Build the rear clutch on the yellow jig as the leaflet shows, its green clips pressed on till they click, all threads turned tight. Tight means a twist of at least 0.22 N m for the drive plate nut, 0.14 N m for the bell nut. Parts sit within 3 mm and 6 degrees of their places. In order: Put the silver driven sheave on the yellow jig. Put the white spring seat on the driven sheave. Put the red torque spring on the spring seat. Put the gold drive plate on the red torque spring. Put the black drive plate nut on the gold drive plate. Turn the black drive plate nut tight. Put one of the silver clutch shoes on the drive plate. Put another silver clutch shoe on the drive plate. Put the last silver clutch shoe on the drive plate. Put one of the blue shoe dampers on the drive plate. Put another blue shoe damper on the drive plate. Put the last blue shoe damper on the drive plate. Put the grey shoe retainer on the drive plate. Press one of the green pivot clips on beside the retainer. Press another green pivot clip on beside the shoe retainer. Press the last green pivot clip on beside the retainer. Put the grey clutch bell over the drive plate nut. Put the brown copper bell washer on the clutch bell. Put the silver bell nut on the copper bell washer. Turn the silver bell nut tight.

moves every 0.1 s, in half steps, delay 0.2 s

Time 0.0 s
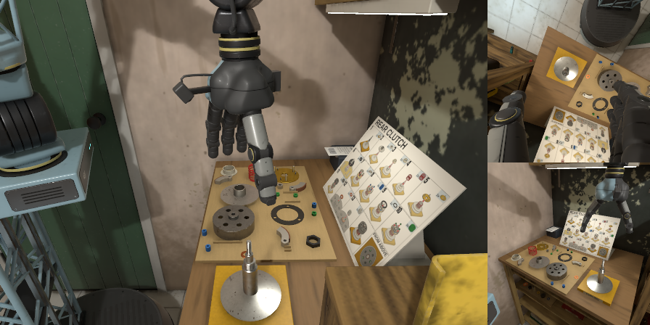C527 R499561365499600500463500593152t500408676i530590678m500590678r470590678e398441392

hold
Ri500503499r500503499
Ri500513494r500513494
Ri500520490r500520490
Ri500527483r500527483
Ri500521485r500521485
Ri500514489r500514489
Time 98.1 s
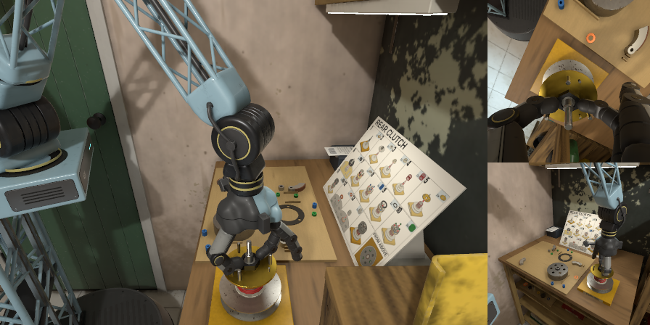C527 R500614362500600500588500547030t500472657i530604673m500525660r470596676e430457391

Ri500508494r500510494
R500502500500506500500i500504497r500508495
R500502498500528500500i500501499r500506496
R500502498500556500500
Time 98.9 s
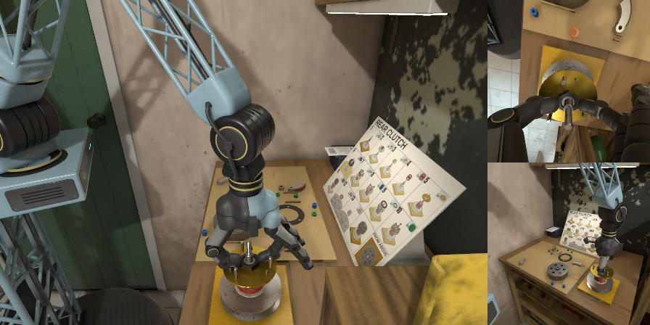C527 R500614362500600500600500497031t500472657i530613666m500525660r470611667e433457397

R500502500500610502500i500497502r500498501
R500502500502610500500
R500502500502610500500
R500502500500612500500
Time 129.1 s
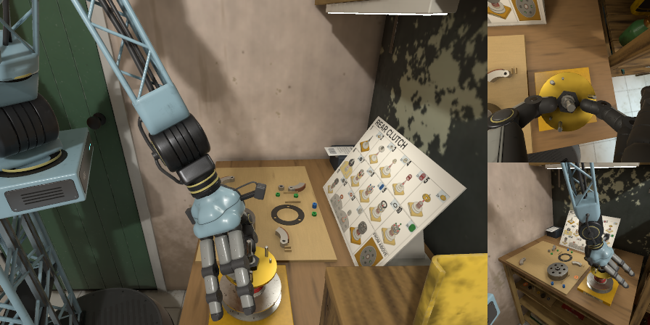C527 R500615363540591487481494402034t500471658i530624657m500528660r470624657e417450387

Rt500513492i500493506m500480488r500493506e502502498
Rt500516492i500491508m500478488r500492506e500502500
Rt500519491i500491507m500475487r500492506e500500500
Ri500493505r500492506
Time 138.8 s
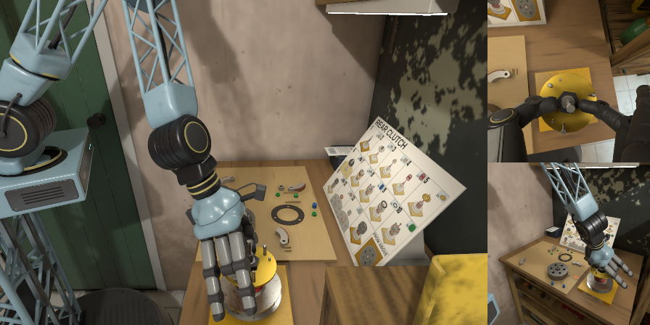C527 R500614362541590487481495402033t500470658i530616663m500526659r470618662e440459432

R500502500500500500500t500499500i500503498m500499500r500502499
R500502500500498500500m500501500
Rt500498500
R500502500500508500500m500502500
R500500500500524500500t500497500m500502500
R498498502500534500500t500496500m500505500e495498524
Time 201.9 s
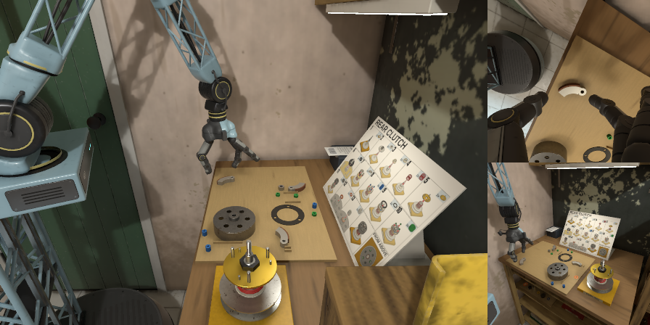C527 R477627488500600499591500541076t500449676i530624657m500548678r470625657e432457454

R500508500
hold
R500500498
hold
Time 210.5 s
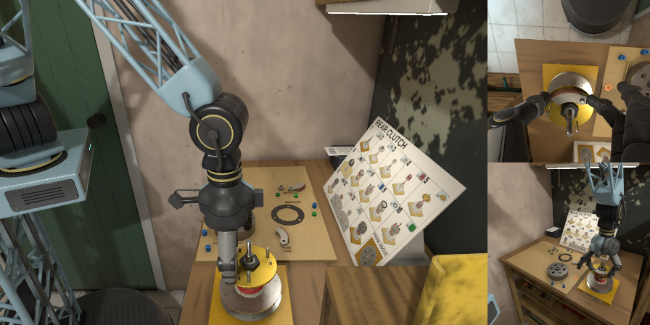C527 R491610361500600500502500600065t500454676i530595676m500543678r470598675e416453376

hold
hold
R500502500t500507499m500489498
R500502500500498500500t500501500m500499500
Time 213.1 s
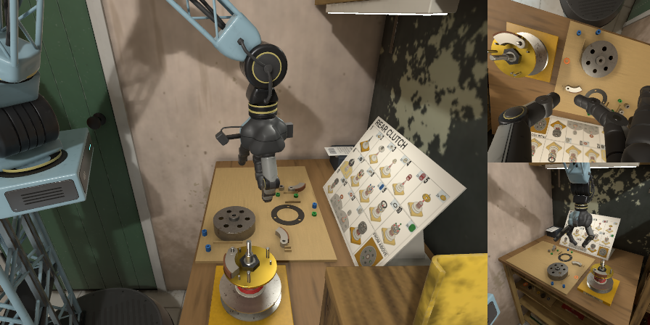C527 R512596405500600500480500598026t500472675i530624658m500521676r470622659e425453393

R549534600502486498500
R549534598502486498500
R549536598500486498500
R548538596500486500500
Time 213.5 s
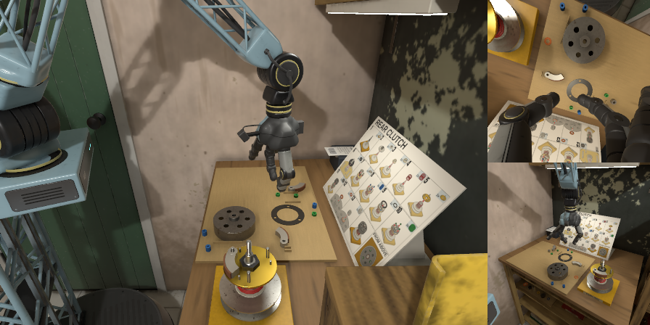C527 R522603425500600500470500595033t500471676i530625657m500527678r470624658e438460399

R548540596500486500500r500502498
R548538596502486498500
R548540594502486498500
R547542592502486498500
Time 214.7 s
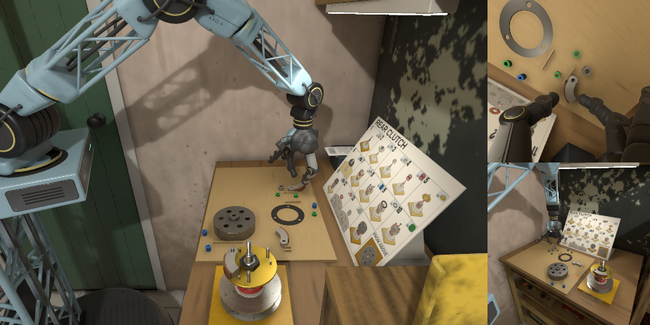C527 R545630469500600500448500585034t500470676i530625657m500527678r470623659e467489420

hold
hold
hold
hold
R495512497500502500500e505506493
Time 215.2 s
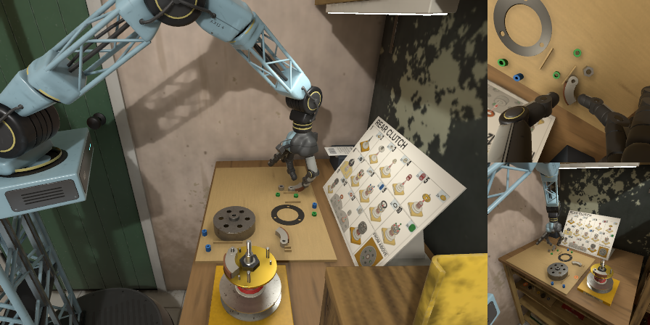C527 R545631469500600500448500585034t500470676i530625657m500527678r470623659e467489420

R491524496500504500500
R493532495
R498526498
R498514500
hold
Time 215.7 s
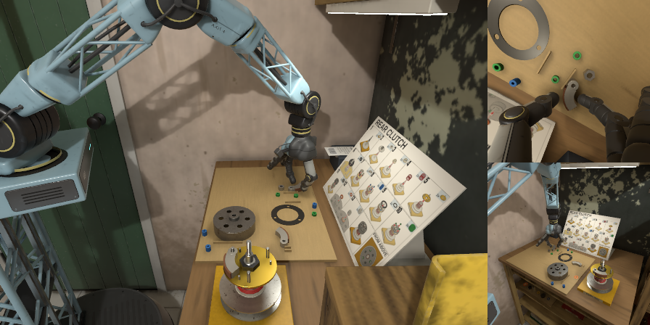C527 R544635469500600500449500586034t500470676i530625657m500527678r470623659e469492420

hold
Rt500501500m500498500r500502498
Rt500505500m500495500
R500500500t500508500
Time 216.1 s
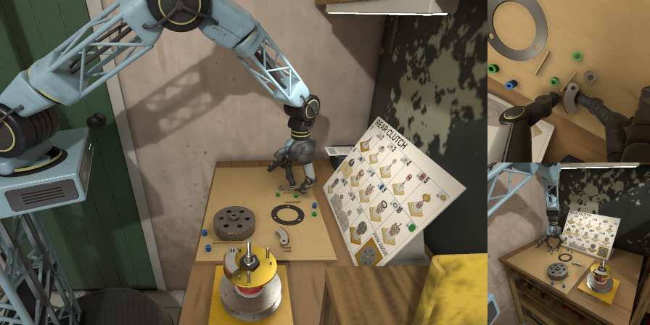C527 R543636469500600500449500586033t500470676i530625657m500527678r470623659e469492420

Rt500505500m500495500
Rt500505500m500495500
Rt500501500m500499500
Rt500504499i500498502m500494498r500501499
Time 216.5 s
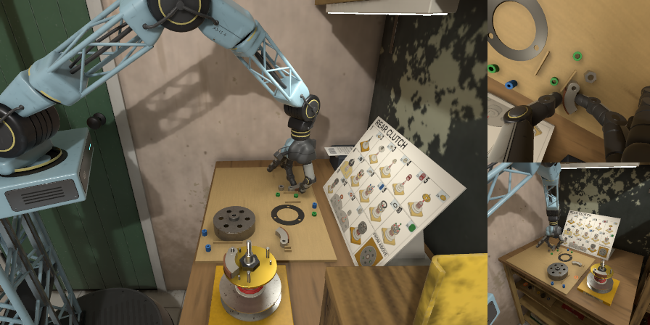C527 R544636469500600500449500586021t500476676i530625657m500521678r470622659e469492420

Rt500508497i500494505m500488495r500498502
Rt500511496i500493506m500483493r500494505
Ri500492506r500492507
Rt500511496i500492506m500484494r500492506
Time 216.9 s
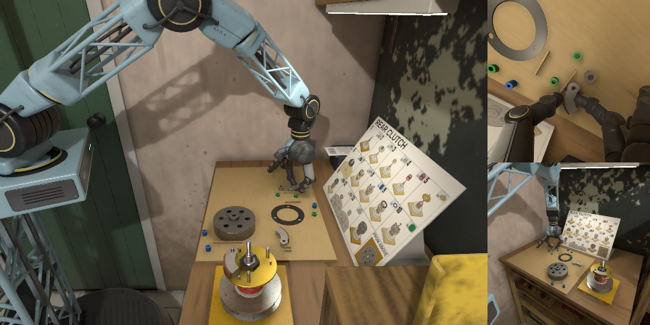C527 R543637469500600500449500586018t500478675i530619662m500519677r470617663e469492420

Ri500492506r500493505
Ri500492505r500494504
Ri500492505r500494504
R500490500t500512496i500492505m500482493
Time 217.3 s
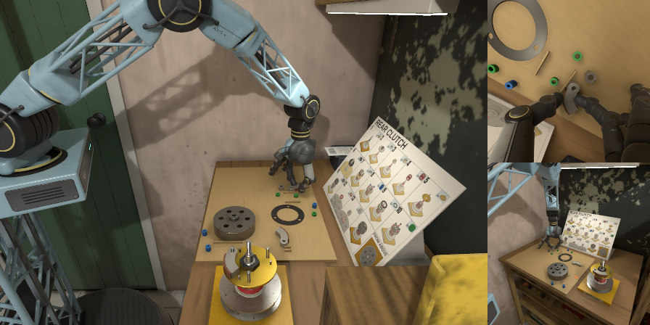C527 R543637469500600500449500586018t500478675i530610668m500519677r470610669e469492420

R500478500i500492505m500481493r500497502
R500462508i500493504r500498501
R499454525i500496502
R500464547
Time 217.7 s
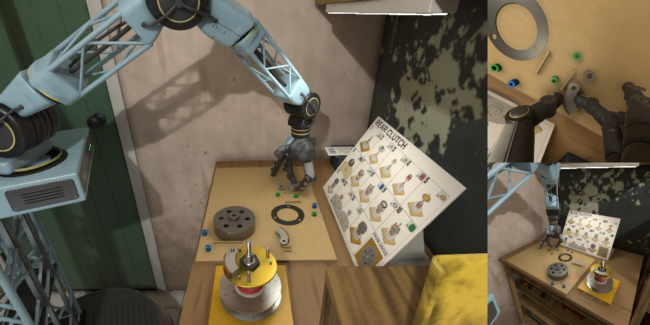C527 R544632470500600500449500586017t500479675i530600675m500519677r470605672e468490420

R501490567i500498500r500498501
R502518571
R500536555i500497501r500497501
R499536531
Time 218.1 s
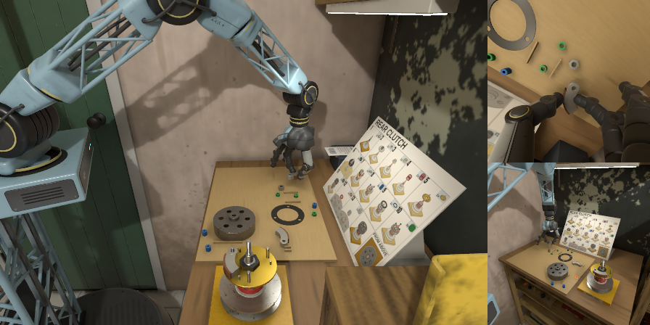C527 R544630481500600500449500586017t500479675i530597675m500519677r470603673e468490427

R501528512i500498501r500497501
R500518502r500496502
Rr500495502
hold
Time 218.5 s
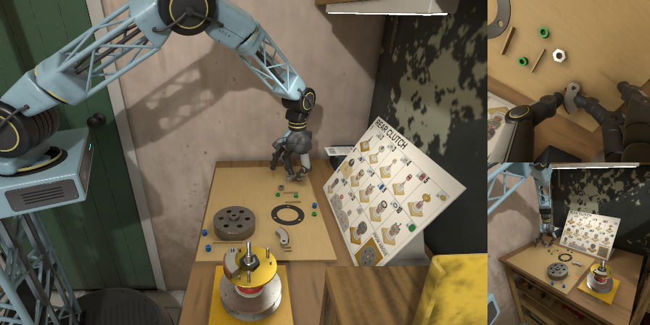C527 R544636485500600500449500586017t500479675i530595676m500519677r470599674e471495430

hold
hold
Rt500509497m500486495
Rt500503499m500495499
Rt500499500m500501500
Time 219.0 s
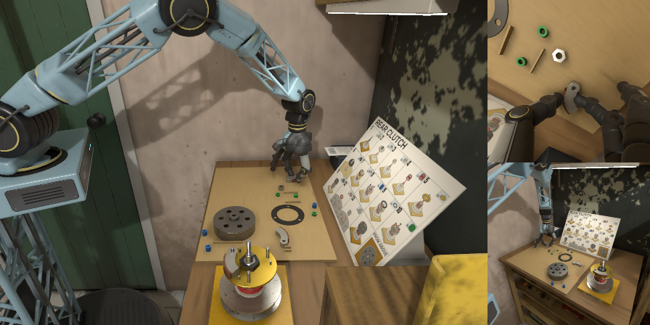C527 R544636485500600500449500586017t500478675i530595676m500519678r470595676e471495430

hold
Rt500499500
Rm500500499
Rt500497500m500502500
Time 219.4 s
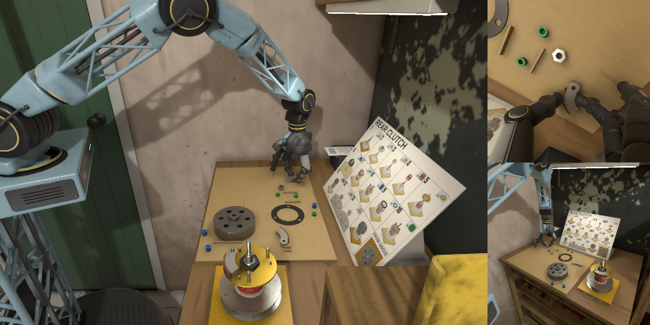C527 R544636485500600500449500586021t500477676i530595676m500521678r470595676e471495430

Rt500493500i500510495m500507500r500510495
Ri500517491r500519489
Rt500496500i500517490m500504500r500520488
Ri500516489r500518488
R500492500i500513490r500511492
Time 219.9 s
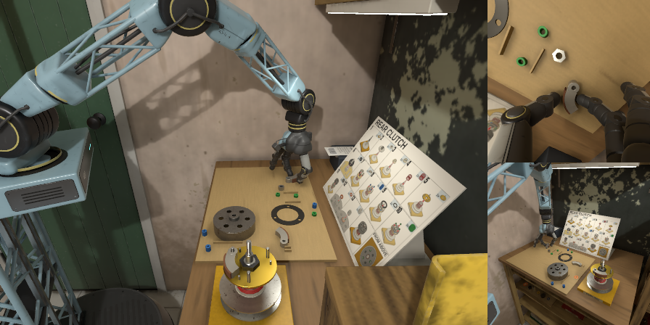C527 R544636485500600500449500586033t500471676i530608670m500527678r470608669e471495430

R500480500i500510492r500507494
R500464498
R501452496r500504496
R503458493500510502500t500496500i500502499m500504500
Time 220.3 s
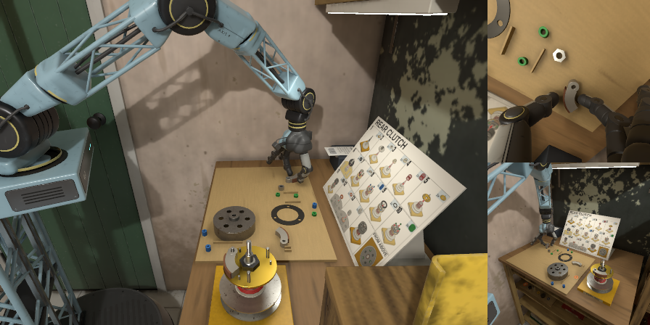C527 R544633485500600500449500586034t500470676i530623658m500527678r470621661e469492430

R502472498500532502500t500493500m500507500r500503497
R500488502500552502500t500490500m500510500r500503497
R499494506500564500500t500489500m500511500
R498496509500568500500t500488500i500502498m500512500r500503497
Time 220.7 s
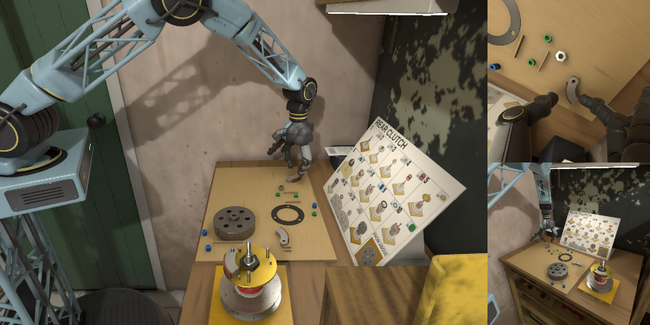C527 R544626484500600500462500592043t500466676i530624658m500532678r470620661e467488431

R497498507500570500500t500488500m500512500
R498502509500572502500t500491500r500503497
R499506504500572502500r500506495
R500508502500570502500t500497500
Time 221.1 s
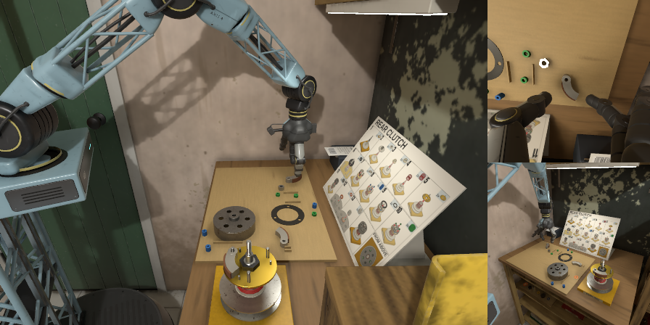C527 R544626485500600500509500600070t500453676i530623659m500546678r470618663e464486438

R500508502500570500500r500505496
R500508502500568500500r500503497
R500508500500562500500e495500524
R500508500500554500500e496500517
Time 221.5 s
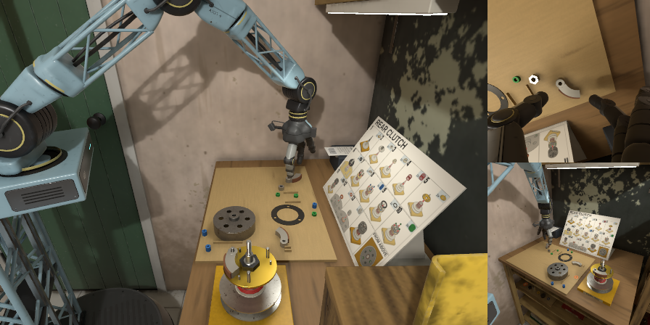C527 R544628486500600500556500583076t500449676i530623659m500549678r470623658e463486445

R500506498500542500500
R498504500500532500500
R500504500500526500500
R500506500500522500500
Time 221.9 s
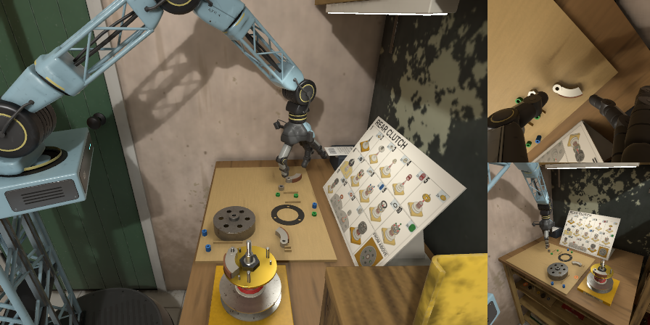C527 R544629486500600500582500558076t500449676i530623659m500549678r470625657e462486448

R500508500500514500500
R500506500500506500500
hold
hold
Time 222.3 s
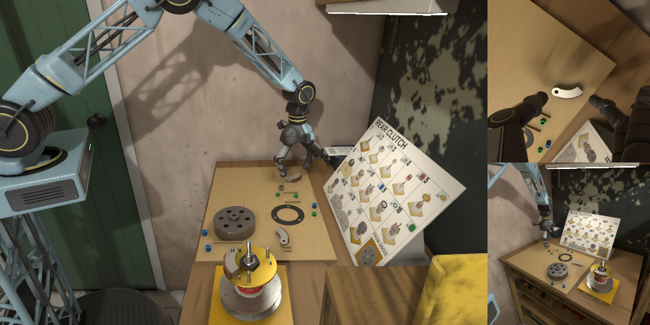C527 R544630486500600500589500546076t500449676i530623659m500549678r470625657e462486449

hold
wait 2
R498514502500496500500
R497526503500494500500
R498532502
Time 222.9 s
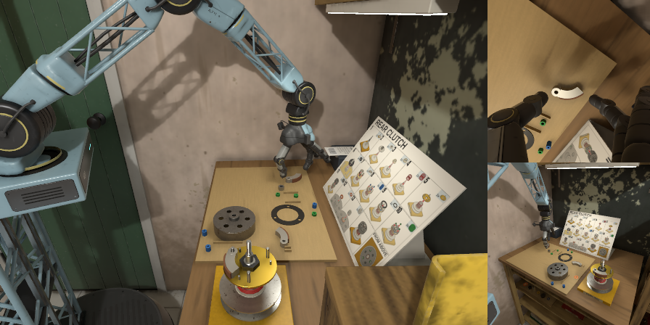C527 R544631486500600500588500547076t500449676i530623659m500549678r470625657e462487450

R500524500500498500500
R500512500
hold
R500500500
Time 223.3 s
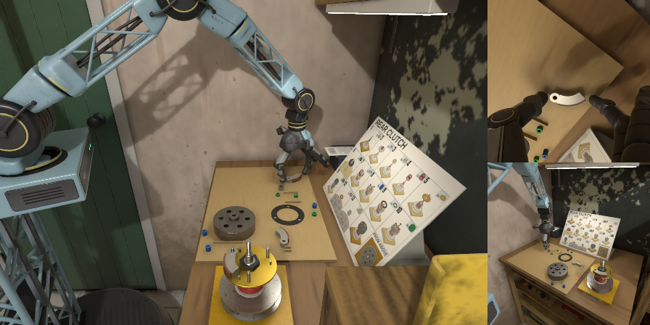C527 R543636487500600500587500549076t500449676i530623659m500549678r470625657e464490450

Rt500504500i500502498m500496500
Rt500505500m500495500
Rt500505500m500495500
Rt500505500m500495500
Rt500501500m500499500
Rt500504499i500501499m500493499r500497502
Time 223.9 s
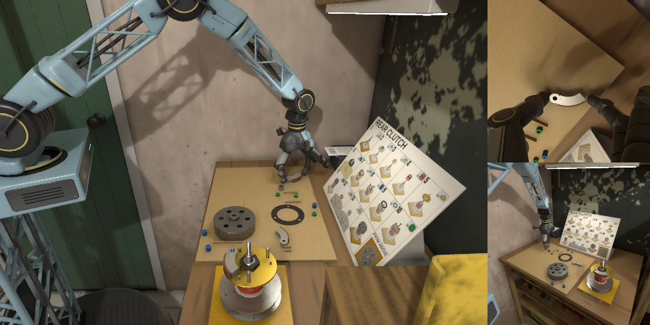C527 R543636487500600500587500549069t500453676i530622659m500545678r470625657e464490450

Rt500508499i500497502m500487498r500493506
Rt500510498i500493506m500484497r500493506
Ri500492506r500492506
Rt500511499i500494504m500484498r500492506
Ri500495503r500492506
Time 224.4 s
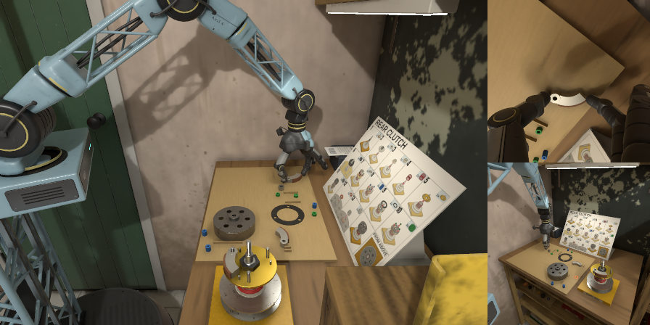C527 R543636487500600500587500549066t500454676i530614666m500543678r470617663e464490450

Ri500493504r500492505
Ri500492505m500484497r500492505
Rt500508499i500495503m500488498r500495503
Rt500503500i500502499m500496500r500502499
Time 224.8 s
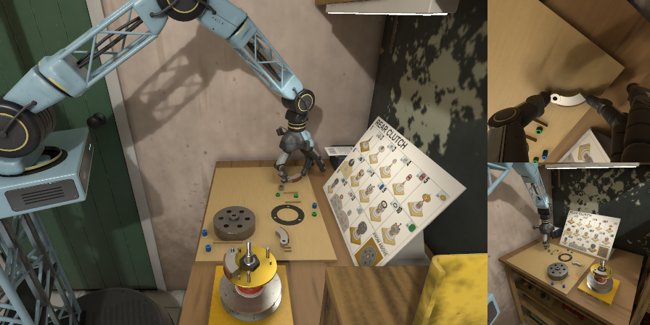C527 R543636487500600500587500549066t500454676i530605672m500543678r470606671e464490450

Rt500499500i500505497m500501500r500505497
Ri500505497r500505497
Rt500499500
R502500498t500499500m500501500
R501500496
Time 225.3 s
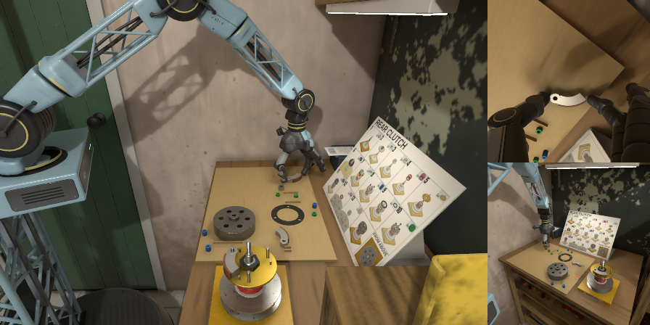C527 R543636487500600500587500549069t500453676i530609669m500545678r470610668e464490450

hold
hold
Rt500502500i500516488m500498500r500514489
Rt500505500m500495500
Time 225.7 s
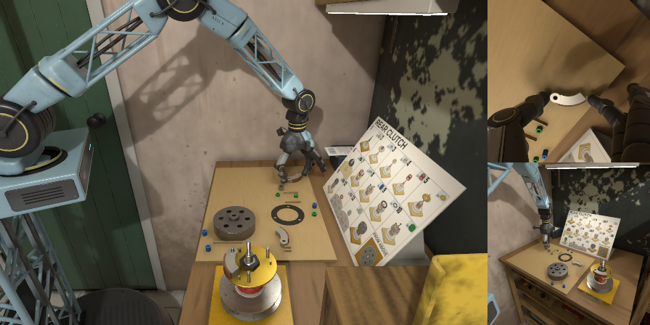C527 R544636486500600500587500549071t500452676i530609669m500546678r470610668e464490450

hold
Rt500502500m500497500
Rt500505499i500500499m500491499r500497502
Rt500509498i500495504m500485497r500493506
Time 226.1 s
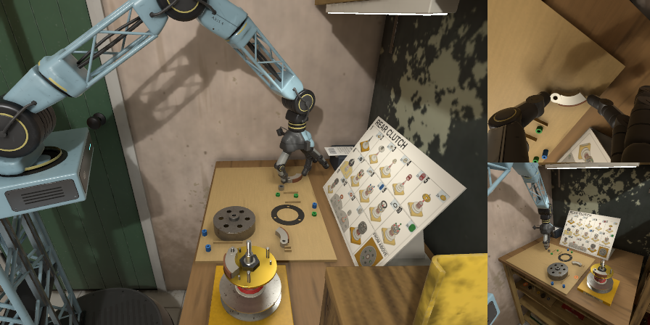C527 R543636486500600500587500549068t500454676i530622659m500545678r470624658e464490450

Rt500510498i500492506m500484497r500492506
Rt500511498i500493505m500483497r500492506
Ri500496503r500492506
Ri500499500r500492505
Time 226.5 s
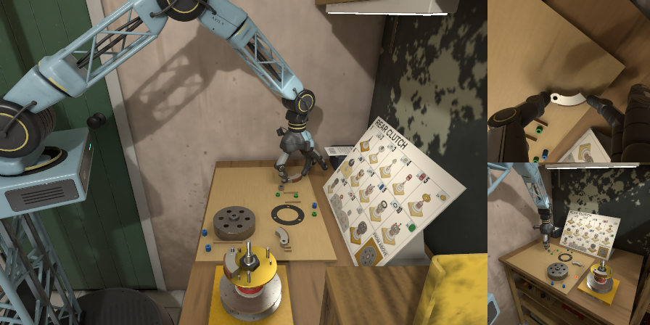C527 R543636486500600500587500549066t500455676i530610669m500544678r470615664e464490450

Ri500501499r500492505
Ri500501499r500492505
Rr500492505
Rr500492504
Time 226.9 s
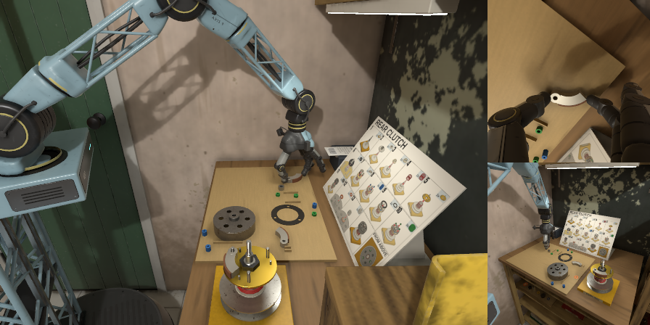C527 R544636486500600500587500549066t500455676i530604673m500544678r470606670e464490450

Rt500505499i500503498m500492499r500498501
Rt500499500i500501500m500499500r500505497
Rm500501500
hold
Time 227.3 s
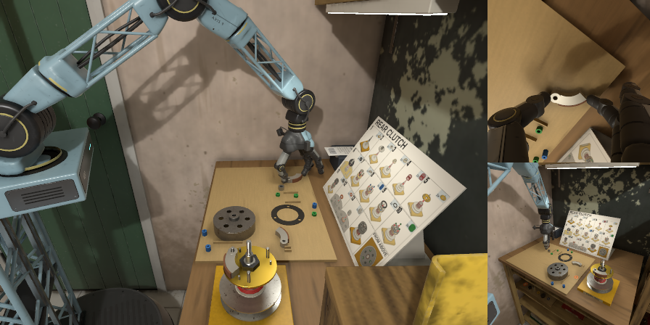C527 R544636486500600500587500549067t500454676i530603673m500544678r470601673e464490450

R502500498t500499500m500501500
Rr500502499
R501500496i500502499r500503498
R502500498r500502499
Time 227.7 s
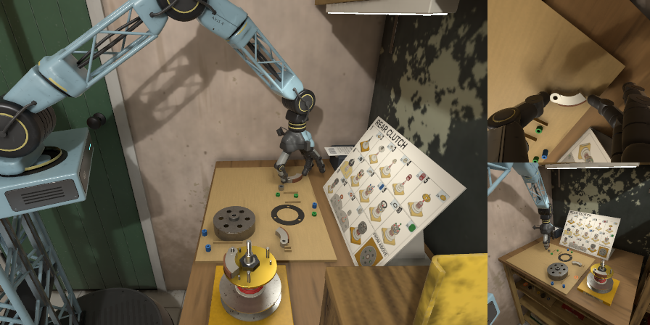C527 R544636486500600500587500549070t500452676i530604673m500546678r470606671e464490450

Rt500504500i500520484r500518487
Rt500505500i500519485
Rt500501500m500498500
Rt500503500i500507494m500492499r500502498
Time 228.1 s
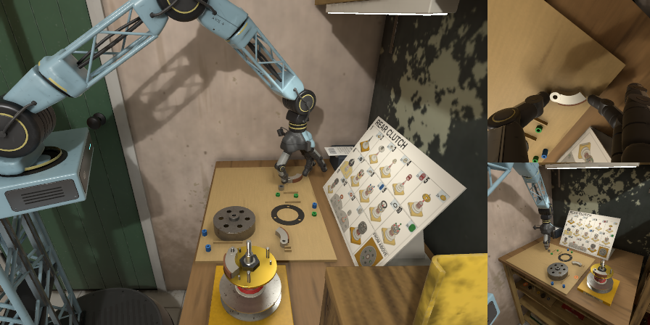C527 R544636486500600500587500549069t500454676i530616664m500546678r470620661e465490450

Rt500507499i500499500m500486498r500494505
Rt500509498i500494505m500484497r500493506
Ri500493506r500492506
Rt500511499i500494504m500484498r500492506
